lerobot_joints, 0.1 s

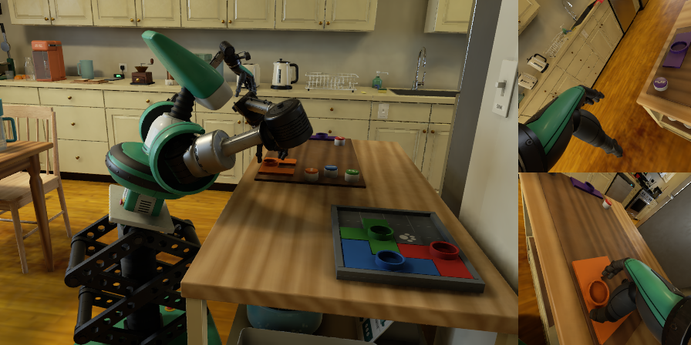R joints 140 38 -90 132 81 -83 85, 433 -11 905, 1 0 -100, 98 20 1, 73, tips 15 3 125, 23 90 126, 6 91 126, -10 40 66, -21 39 59. L joints 113 77 -43 91 65 -109 29, 510 510 1057, 0 0 -100, -87 -49 0, 96, tips 15 12 123, 21 -106 124, 4 -106 125, -12 -107 122, -28 -104 102. Torso joints 88. Base. Camera -56 -1222 1284, 33 89 -32, 94 -34 2
{"right_j1.pos": 139.6, "right_j2.pos": 37.7, "right_j3.pos": -90.4, "right_j4.pos": 132.5, "right_j5.pos": 81.0, "right_j6.pos": -83.5, "right_j7.pos": 85.3, "right_grip.pos": 76, "right_thumb_x.pos": 15.3, "right_thumb_y.pos": 2.7, "right_thumb_z.pos": 124.5, "right_index_x.pos": 23.4, "right_index_y.pos": 90.1, "right_index_z.pos": 125.6, "right_middle_x.pos": 6.4, "right_middle_y.pos": 90.8, "right_middle_z.pos": 125.6, "right_ring_x.pos": -10.0, "right_ring_y.pos": 40.1, "right_ring_z.pos": 65.7, "right_little_x.pos": -21.4, "right_little_y.pos": 38.9, "right_little_z.pos": 59.3, "left_j1.pos": 113.0, "left_j2.pos": 76.7, "left_j3.pos": -43.3, "left_j4.pos": 91.0, "left_j5.pos": 65.4, "left_j6.pos": -108.7, "left_j7.pos": 29.1, "left_grip.pos": 100, "left_thumb_x.pos": 15.1, "left_thumb_y.pos": 12.0, "left_thumb_z.pos": 123.1, "left_index_x.pos": 21.1, "left_index_y.pos": -105.7, "left_index_z.pos": 124.2, "left_middle_x.pos": 4.0, "left_middle_y.pos": -106.2, "left_middle_z.pos": 125.3, "left_ring_x.pos": -12.5, "left_ring_y.pos": -106.9, "left_ring_z.pos": 121.5, "left_little_x.pos": -28.1, "left_little_y.pos": -104.4, "left_little_z.pos": 102.2, "t1.pos": 88.1, "forward.pos": 0.0, "left.pos": 0.0, "turn_left.pos": 0.0}

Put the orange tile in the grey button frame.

{"right_j1.pos": 138.9, "right_j2.pos": 37.6, "right_j3.pos": -91.1, "right_j4.pos": 132.9, "right_j5.pos": 79.8, "right_j6.pos": -83.2, "right_j7.pos": 85.8, "right_grip.pos": 75, "right_thumb_x.pos": 15.4, "right_thumb_y.pos": 2.1, "right_thumb_z.pos": 124.5, "right_index_x.pos": 23.3, "right_index_y.pos": 90.0, "right_index_z.pos": 125.6, "right_middle_x.pos": 6.4, "right_middle_y.pos": 91.0, "right_middle_z.pos": 125.7, "right_ring_x.pos": -10.0, "right_ring_y.pos": 40.2, "right_ring_z.pos": 65.8, "right_little_x.pos": -21.2, "right_little_y.pos": 38.9, "right_little_z.pos": 59.3, "left_j1.pos": 113.0, "left_j2.pos": 76.7, "left_j3.pos": -43.3, "left_j4.pos": 91.0, "left_j5.pos": 65.4, "left_j6.pos": -108.7, "left_j7.pos": 29.1, "left_grip.pos": 100, "left_thumb_x.pos": 15.1, "left_thumb_y.pos": 12.0, "left_thumb_z.pos": 123.1, "left_index_x.pos": 21.1, "left_index_y.pos": -105.7, "left_index_z.pos": 124.2, "left_middle_x.pos": 4.0, "left_middle_y.pos": -106.2, "left_middle_z.pos": 125.3, "left_ring_x.pos": -12.5, "left_ring_y.pos": -106.9, "left_ring_z.pos": 121.5, "left_little_x.pos": -28.1, "left_little_y.pos": -104.4, "left_little_z.pos": 102.2, "t1.pos": 88.2, "forward.pos": -0.1, "left.pos": -0.1, "turn_left.pos": 0.0}
